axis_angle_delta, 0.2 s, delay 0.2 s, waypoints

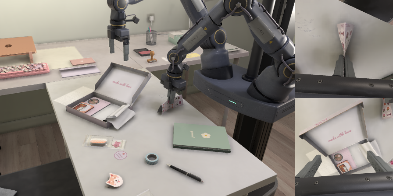R 515 -341 235, 0 0 -100, 0 100 0, 110. L 364 -140 44, 1 -6 -100, -12 99 -6, 2. Camera 1100 658 628, -53 -70 -47, -81 59 3

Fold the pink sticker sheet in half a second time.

right position: 0.0 0.1 0.0; rotation: -0.78 -0.63 0.01 0.1
left position: -0.2 1.1 -0.2; rotation: -0.99 -0.12 0.00 21.0; gripper: 0.0
